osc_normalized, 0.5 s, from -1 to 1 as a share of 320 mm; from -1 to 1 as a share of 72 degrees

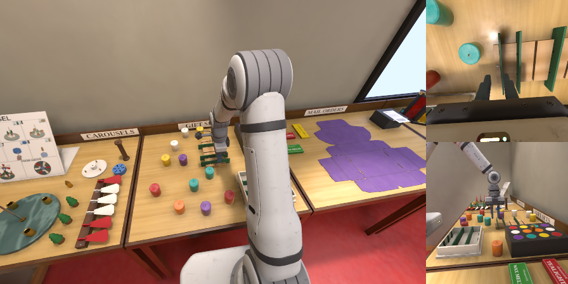R 550 36 71, -1 0 -100, 100 3 -1, 24. Base. Camera 6 139 705, 71 -10 -69, -14 -99 0

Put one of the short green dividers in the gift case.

[0.025, 0.027, -0.010, 0.000, 0.000, 0.000, 0.56, 0.000, 0.000, 0.000]
